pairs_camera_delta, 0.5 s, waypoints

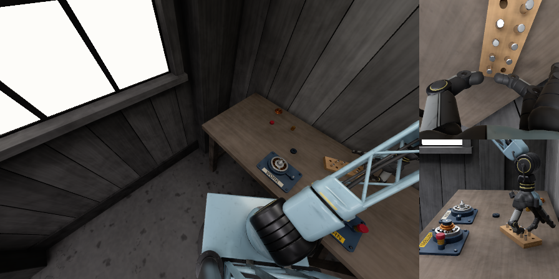R 910 188 811, 0 59 81, 21 -79 57, 19, tips 0 -22 157, 30 125 157, 0 20 160, -30 123 159. Base. Camera 1689, 0 -58 -81

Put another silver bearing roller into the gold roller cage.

position x=+0 y=+12 z=+20 rotation rx=+0.0 ry=+0.1 rz=-0.1 grip=-1 thumb thumb_x=+0 thumb_y=+0 thumb_z=+0 index index_x=+0 index_y=+0 index_z=+0 middle middle_x=+0 middle_y=+0 middle_z=+0 ring ring_x=+0 ring_y=+3 ring_z=-2 | base forward=+0 left=+0 turn_left=+0.0
